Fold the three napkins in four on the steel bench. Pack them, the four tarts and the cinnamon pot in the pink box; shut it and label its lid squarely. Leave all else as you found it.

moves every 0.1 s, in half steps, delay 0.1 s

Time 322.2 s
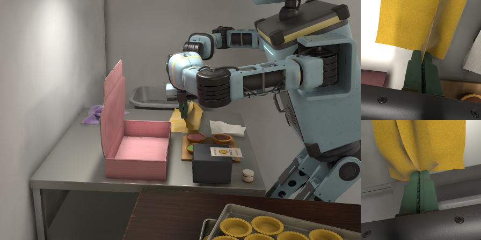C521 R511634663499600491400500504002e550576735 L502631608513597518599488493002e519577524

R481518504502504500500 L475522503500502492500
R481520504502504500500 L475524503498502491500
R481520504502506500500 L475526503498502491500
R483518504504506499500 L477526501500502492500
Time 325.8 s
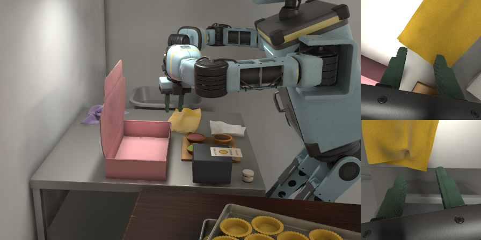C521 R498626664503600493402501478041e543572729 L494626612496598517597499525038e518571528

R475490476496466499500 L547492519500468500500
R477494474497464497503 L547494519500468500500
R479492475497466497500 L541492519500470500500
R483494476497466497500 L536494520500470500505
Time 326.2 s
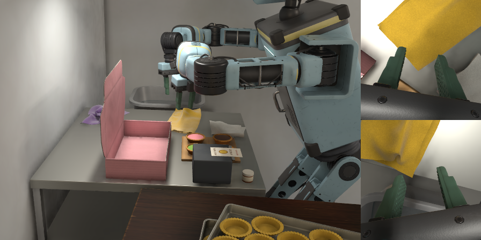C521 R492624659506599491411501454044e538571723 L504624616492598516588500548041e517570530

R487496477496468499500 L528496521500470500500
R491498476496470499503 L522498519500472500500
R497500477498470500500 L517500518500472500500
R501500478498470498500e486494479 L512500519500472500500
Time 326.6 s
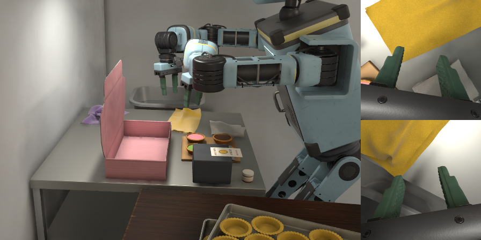C521 R489623654510599490425501434047e534572718 L511623620489598513575500566046e516570535

R503502476498470498500 L508502520500470500500
R503502476500470500500 L507502522500470500503
R504504474500470500500 L507504522500470500500
R504504474498470500503 L507504522500468500500e499494534
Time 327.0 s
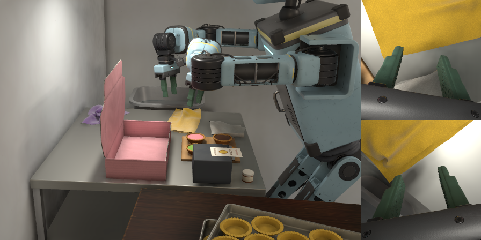C521 R489623649513599492442501418047e531571713 L513623624486598511559500581049e516570541

R506504475498470498500 L506506520500470500500
R505504477498472498500 L506504520500472500500
R506506475498474500500 L506504520500474500500
R507506479500476500500 L504504519500476500503
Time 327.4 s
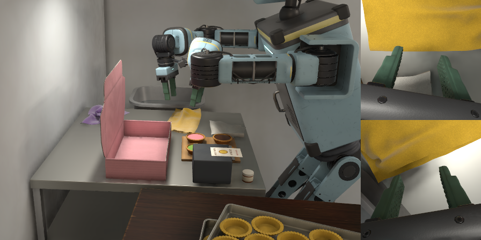C521 R490624643516599494464500407050e528572707 L515624629484599506537500593049e516570549

R506504481500478500500 L503504515500478500500
R503502484498482500503 L503504513500482500500
R503502486498486500500 L502504511500486500500
R504502491500490500500 L502502509500490500500
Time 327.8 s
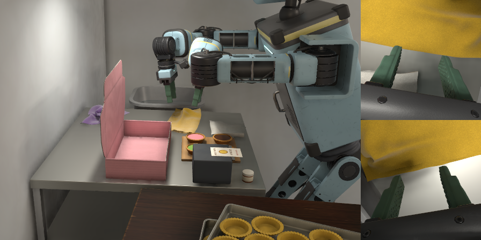C521 R491625639516599496477500403050e527573704 L515625632483599504523500597052e516570553

hold
L500500500
hold
hold
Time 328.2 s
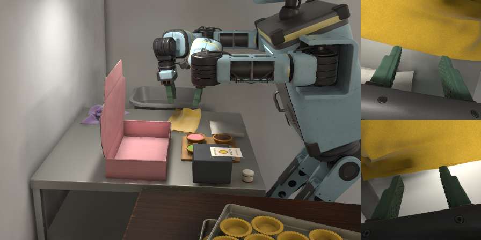C521 R492625638517599497482500402053e526573703 L516625633483599503519500598052e516571554

hold
hold
R502514498 L500512502500498502500
R506528499500498498500 L499526504
R511538498 L499538504500498500500
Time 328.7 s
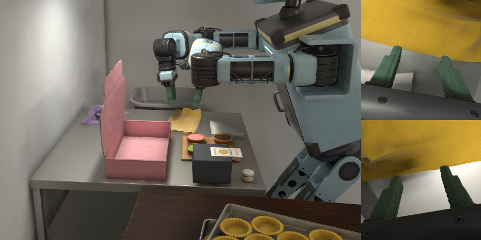C521 R492627638517599497482500402053e526573703 L515627633482598503518500598052e516571554

R511542498500496498500e502514500 L497542505502496502500
R513544499 L497546505
R511542498498498500500 L497544503500498502500
R508540500498498500500 L499538504500498500500
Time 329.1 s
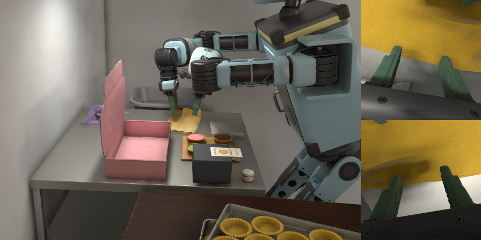C521 R495636638518598497484500401053e527577703 L515636634481598503516500599052e517576555

R506534501 L499532504e502510502
R502526500 L500526502
R500522500 L500522500
R500518500 L500518500
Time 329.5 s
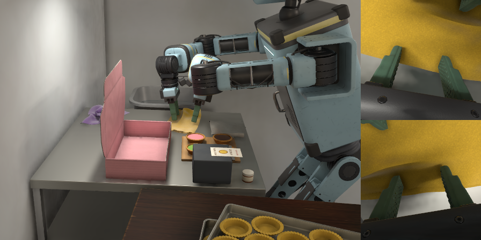C521 R496643638518598497485500401053e527582703 L515643635481598503515500599052e517580556

R500516500 L500516498
R500512500 L500512500
R500510500500500498497 L500510498
R500510500500500498509
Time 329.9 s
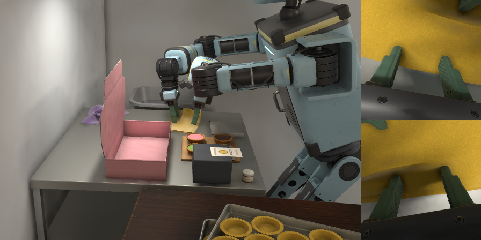C521 R496645638518598497485500401053e528583703 L515645635481598503515500599052e518581556

hold
hold
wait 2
R502510502500500500494 L500510498498500500493
hold
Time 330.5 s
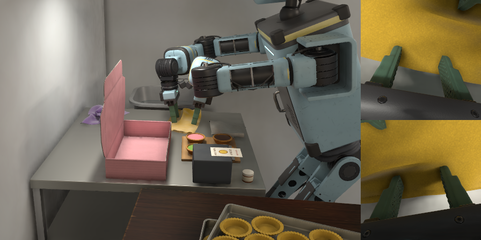C521 R496645637518598497485500401052e527583703 L515645635481598504515499599052e518581556

hold
R500510500500500498500
R500510500500500498495 L498510498498500500496
hold
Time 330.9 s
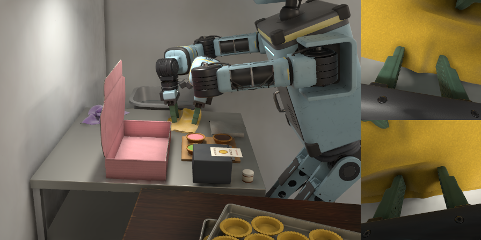C521 R496645637518598497485500401041e527583703 L515645635481598504515499599042e518581556

hold
hold
R502510502500500498495 L498510498498500500495
hold
hold
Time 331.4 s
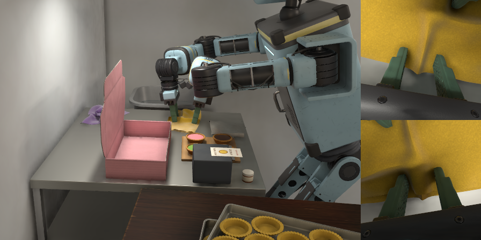C521 R496645637518598497485500401037e527583703 L515645635481598504515499599037e518581556

hold
R500510502500500500495 L498510498498500500494
hold
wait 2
R502510500500500498495 L498510498498500500496
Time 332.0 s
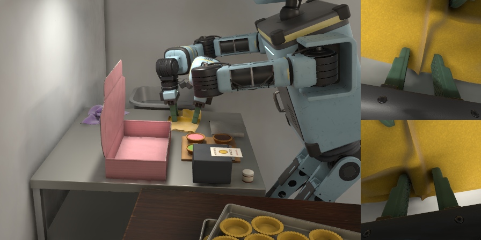C521 R496645637518598497485500401032e528583703 L515645635481598503515500599031e518581556

hold
hold
hold
R500510500500500498495 L498510498500500500494
hold
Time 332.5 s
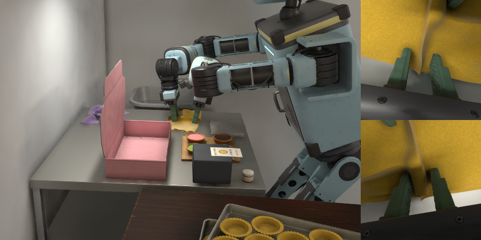C521 R496645637518598497485500401023e527583703 L515645635481598503516499599022e518581556

hold
R502510502
R502510502500500500495 L498510498498500500496
hold
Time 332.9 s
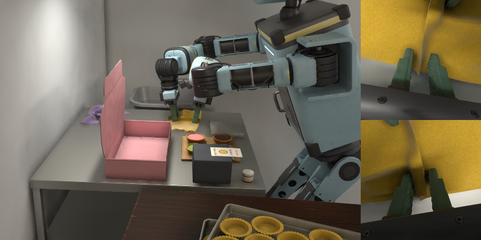C521 R496645637518598497485500401018e527583703 L515645635481598504516499599018e518581556

hold
hold
R500510500500500498495 L498510498498500500493
hold
hold
